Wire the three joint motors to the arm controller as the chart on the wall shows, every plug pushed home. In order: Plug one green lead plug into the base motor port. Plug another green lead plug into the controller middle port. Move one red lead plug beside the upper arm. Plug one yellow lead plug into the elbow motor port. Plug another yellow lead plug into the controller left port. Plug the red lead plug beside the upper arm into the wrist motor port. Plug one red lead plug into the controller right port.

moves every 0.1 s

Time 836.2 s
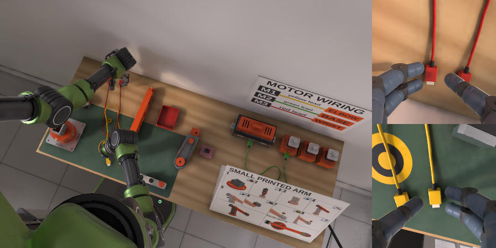C573 R426811308501600496599500510027t500478645i512522646m488521646e469722237 L420811392500600504400500503025t500522645i512479646m488479646e395713327

R501517498t500500501i500499500m500499500 L503517502t500499500i500501500m500501500
R500513498t500503499i500497499m500497499 L501512500t500501500i500500501m500500501
R500509499t500499501i500500501m500500501 L500508499t500502501i500499501m500499501
R499507499 L499506499
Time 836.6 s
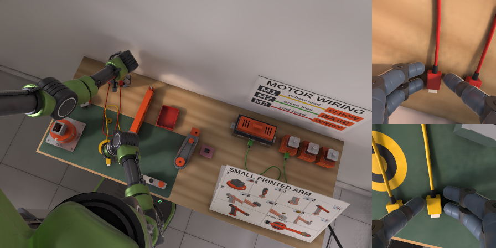C573 R427817307501600496600500509023t500480645i512520646m488519646e469722239 L421817393500600505400499503024t500521645i512480647m488480647e399711332

hold
Rm500501500
hold
Rt500504500i500496500m500495499 Lt500496500i500503501m500505500
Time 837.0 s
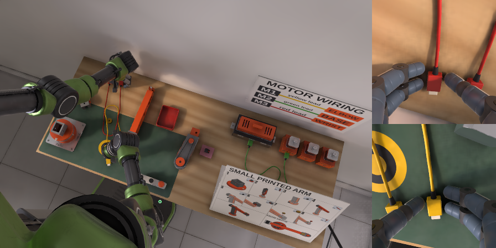C573 R427818307501600497600500509024t500479645i512520646m488520647e468722239 L421818393500600505400500503024t500522645i512480646m488480647e400710333

Ri500495500m500494500 Lt500495500i500504501m500506500
Rt500505500 Lt500495500m500506500
Rt500505500i500495500m500495500 Lt500495500i500505500m500506500
Rt500501500i500495500m500497500 L498502499t500495500i500506500m500506500
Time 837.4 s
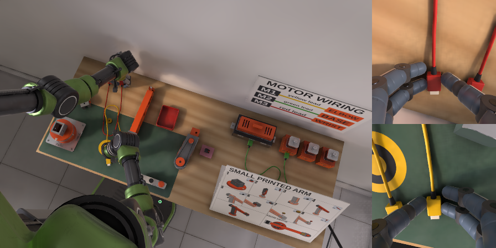C573 R427818308500600497600500509017t500483646i512518647m488515647e468722239 L422818393500600505400500503016t500517646i512482647m488485648e400710333

Ri500494500m500499500 Lt500500499m500501500
Ri500494500 Lt500501500i500506500m500500499
Li500506500
Ri500494500 Li500506500m500501499
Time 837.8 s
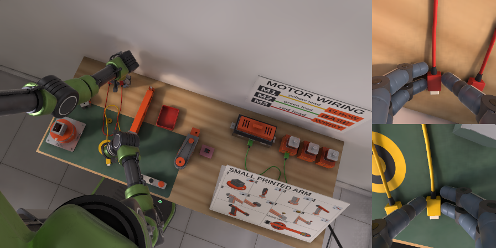C573 R427818308501600497600500509016t500482646i512516647m488515647e468722239 L422818393500600505400500503016t500518646i512485647m488485647e400710333

Ri500494500 Li500507499
Ri500493499 Li500507499
Li500507499
Ri500493499 Li500507499
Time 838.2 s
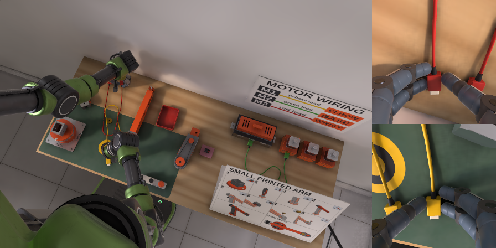C573 R427818308501600497600499509015t500482646i512514647m488515647e469722239 L422818393500600505400500503013t500518646i512489647m488485647e400710333

hold
Ri500494500 Li500506500
Ri500494500 Lt500497499i500502499m500502499
Lt500492497i500505498m500506498
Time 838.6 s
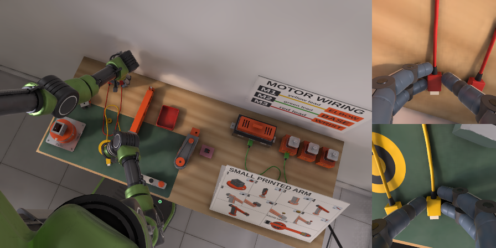C573 R427818308501600497600499509015t500483646i512513648m488515647e469722239 L422818393500600505400500503012t500517646i512490647m488486647e400710333

Ri500493499 Lt500488495i500508496m500509497
Ri500492499 Lt500488495i500510496m500510496
hold
Ri500498499m500498499
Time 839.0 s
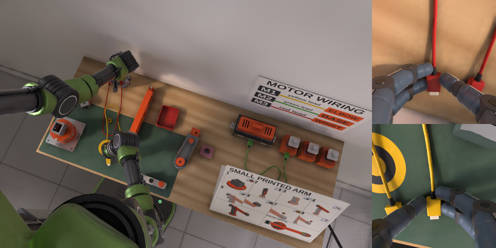C573 R427818308501600497600499509013t500483646i512510648m488515647e469722239 L422818393500600505400500503010t500515645i512490646m488486647e400710333

Rt500506498i500496498m500494498
Rt500510496i500492496m500491496
Rt500512495i500490496m500489496
Ri500490496
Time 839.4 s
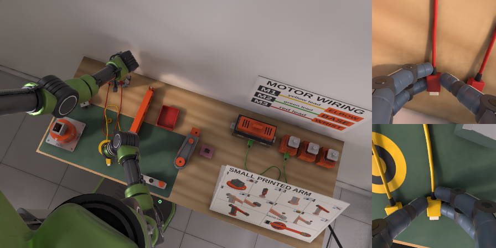C573 R427818308501600497600500509010t500484645i512509646m488514647e468722239 L422818393500600505400500503010t500515645i512490646m488486647e400710333

hold
hold
hold
R500495499501499501500 L496493497501501499500
R502488499504498502500 L495483495503502498500
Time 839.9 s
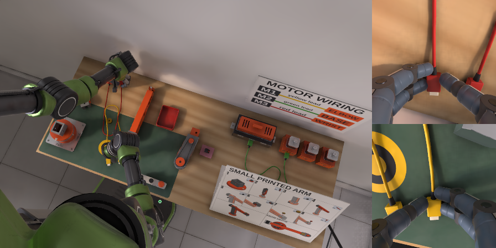C573 R427817308500600498600500510010t500485645i512509646m488514647e469722239 L421817393501600505400500504010t500515645i512490646m488486647e399711332

R503478500507497503500 L494469492506502496500
R505472501510496504500 L494460488508504495500
R507470503511495504500 L491454481512507495500
R511471507511495505500 L489450475516511495500
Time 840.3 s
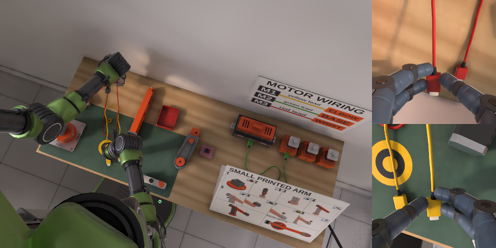C573 R428808309495599509599504515010t500485645i512509646m488514647e471721231 L419803389507598516401505510010t500515645i512490646m488486647e387719315

R517472515511494507500 L486448469520514494500
R523474523511492510500 L485448464522516494500
R527477529511491511500 L486450458521519495500
R529480532510490512500 L488454452518522497500
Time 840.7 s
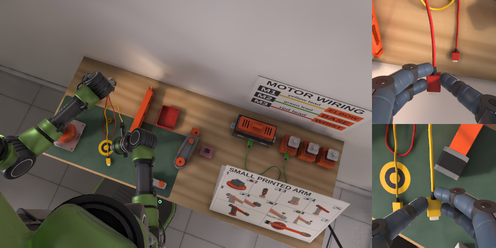C573 R436799318481596521596513525010t500485645i512509646m488514647e469721228 L415786376518591537405506531010t500515645i512490646m488486647e368721289

R530482533510490512500 L492460446513526500500
R530484535510490511500 L495466441509528503500
R529486536509490509500 L499471438506530505500
R527488537507490507500 L501476437505530506500
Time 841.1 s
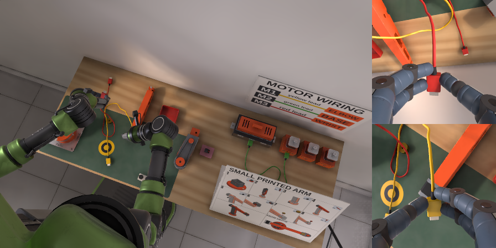C573 R446793330465590528589523539010t500485644i512509646m488514647e468722239 L414774356527588539420497560010t500515645i512490646m488486647e346715275

R525490538504488504500 L507482436504532506500
R523492538502487501500 L514489437503533506500
R522493539501487499500 L524497439502533505500
R522495540501487499500 L532505443500533505500
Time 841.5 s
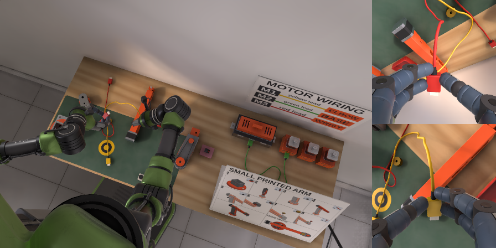C573 R453790344459588525582523553010t500485644i512509646m488514647e472720257 L420770335534589531449489586010t500515645i512490646m488486647e327709285

R522495540501487499500 L538511445499533505500
R521496539501487499500 L541515447498533505500
R518496534501488499500 L543520450498533505500
R514496528501490499500 L545524454498533505500
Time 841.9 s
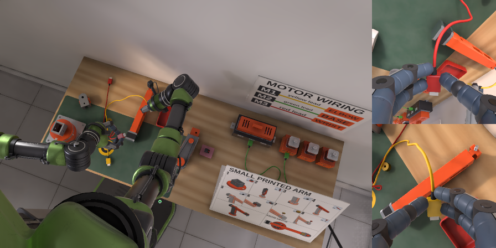C573 R460790358456588519573522565010t500485644i512509646m488514647e478712279 L435776317537592516487489598010t500515645i512490646m488486647e331711300

R509497517501494499500 L545530462497528509500
L545535470497522513500
L544541480497517516500
L543544488498514517500
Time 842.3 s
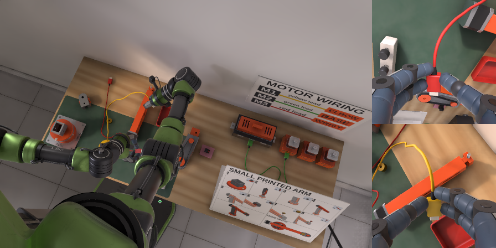C573 R462789361456588518570521568010t500485644i512509646m488514647e480708286 L450789308525597504514493599010t500515645i512490646m488486647e348718300

L542546493498512517500
L541546495498511516500
L534542496499509513500
L526536497499506508500
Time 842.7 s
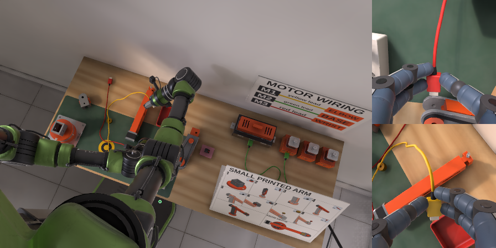C573 R462789361456588518570521568010t500485644i512509646m488514647e480708286 L463806307507600499528499596010t500515645i512490646m488486647e371722296

L516528497
L510521498500501501500
L505512498
hold
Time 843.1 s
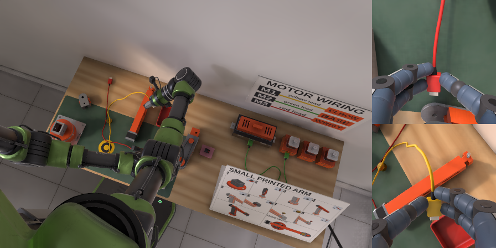C573 R462789361456588518570521568010t500485644i512509646m488514647e480708286 L467813306504600499529500596010t500515645i512490646m488486647e381721295

hold
hold
L499502499
L499505499
L499509499
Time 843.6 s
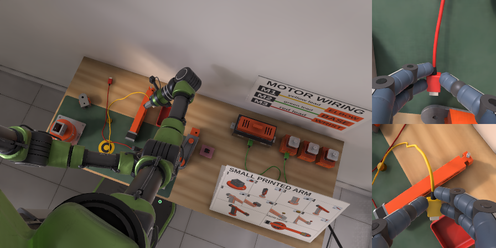C573 R462789361456588518570521568010t500485644i512509646m488514647e480708286 L467814306505600499529500596010t500515645i512490646m488486647e381721295

L500510499
L500510500
L500508500
L499505500t500494498i500504498m500506498
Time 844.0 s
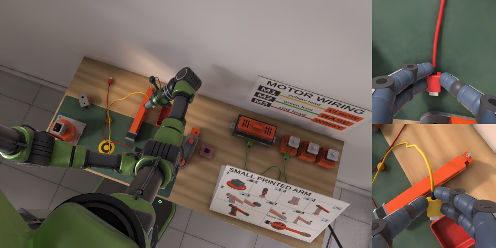C573 R462789361456588518570521568010t500485644i512509646m488514647e480708286 L467817306505600499529500596010t500515645i512490646m488486647e383721295

Lt500502500i500495500m500498500
Lt500507501i500488500m500493500
Lt500508501i500488500m500492500
hold
